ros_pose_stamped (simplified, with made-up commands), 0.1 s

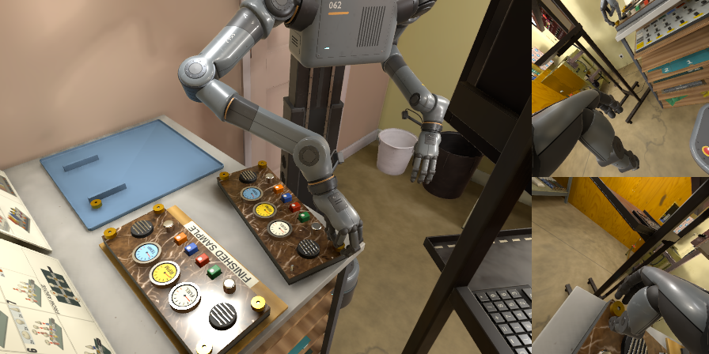R 569 -183 931, 1 -1 -100, 92 39 0, 32, tips 16 22 123, 26 70 124, 6 71 124, -13 42 59. L 252 250 842, 0 0 -100, -87 50 0, 80, tips 17 2 123, 28 -94 124, 6 -95 125, -17 -96 121. Base. Camera 1065 -492 1533, -77 20 -60, 24 97 1
right_pose: {position: {x: 0.5689, y: -0.1830, z: 0.9307}, orientation: {x: 0.552, y: 0.834, z: -0.001, w: 0.005}}
right_gripper: {position: 0.0324}
right_thumb: {thumb_x: 0.0156, thumb_y: 0.0216, thumb_z: 0.1233}
right_index: {index_x: 0.0256, index_y: 0.0699, index_z: 0.1244}
right_middle: {middle_x: 0.0056, middle_y: 0.0709, middle_z: 0.1245}
right_ring: {ring_x: -0.0134, ring_y: 0.0420, ring_z: 0.0589}
left_pose: {position: {x: 0.2517, y: 0.2504, z: 0.8416}, orientation: {x: 0.501, y: -0.866, z: 0.002, w: 0.002}}
left_gripper: {position: 0.0798}
left_thumb: {thumb_x: 0.0166, thumb_y: 0.0015, thumb_z: 0.1234}
left_index: {index_x: 0.0279, index_y: -0.0944, index_z: 0.1245}
left_middle: {middle_x: 0.0056, middle_y: -0.0952, middle_z: 0.1246}
left_ring: {ring_x: -0.0170, ring_y: -0.0956, ring_z: 0.1211}
base: {forward: 0.0000, left: 0.0000, turn_left: 0.000}

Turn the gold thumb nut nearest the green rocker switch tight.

right_pose: {position: {x: 0.5685, y: -0.1833, z: 0.9302}, orientation: {x: 0.552, y: 0.834, z: -0.002, w: 0.005}}
right_gripper: {position: 0.0345}
right_thumb: {thumb_x: 0.0158, thumb_y: 0.0206, thumb_z: 0.1232}
right_index: {index_x: 0.0258, index_y: 0.0714, index_z: 0.1244}
right_middle: {middle_x: 0.0056, middle_y: 0.0715, middle_z: 0.1245}
right_ring: {ring_x: -0.0134, ring_y: 0.0411, ring_z: 0.0638}
left_gripper: {position: 0.0802}
left_thumb: {thumb_x: 0.0162, thumb_y: 0.0014, thumb_z: 0.1235}
left_middle: {middle_x: 0.0056, middle_y: -0.0945, middle_z: 0.1246}
left_ring: {ring_x: -0.0165, ring_y: -0.0955, ring_z: 0.1211}
